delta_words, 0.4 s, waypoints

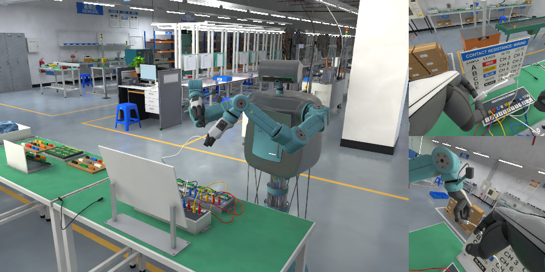R -7 366 1420, 24 92 -31, -24 -26 -94, 15, tips 15 26 125, 15 68 125, 7 43 74. L 23 426 1315, -29 81 51, 52 -31 79, 1, tips 19 -35 106, 19 -56 107, 6 -45 62. Base. Camera 832, 0 28 96, 100 -1 0

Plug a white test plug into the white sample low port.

R left 2 down 3 near 84 tipnear 8 ccw 4 tipright 8t500500500i500500500m500500500 L right 0 close 1t502485493i504517487m500500500 B500500500
